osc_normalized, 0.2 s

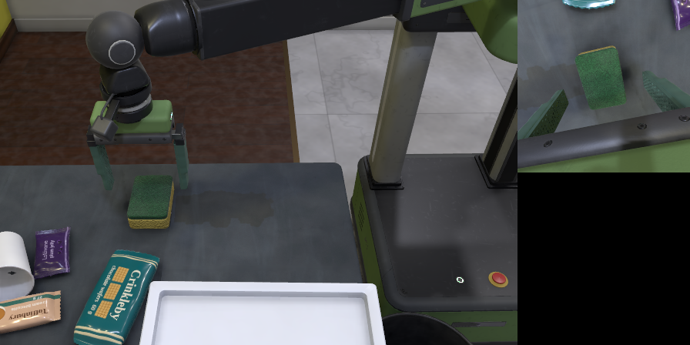R 374 -749 65, 0 2 -100, -1 -100 -2, 110. Camera 1007 -583 702, -71 2 -70, 2 100 1

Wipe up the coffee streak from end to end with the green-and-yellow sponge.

[-0.001, 0.000, 0.125, 0.000, 0.000, 0.000, -1.00]
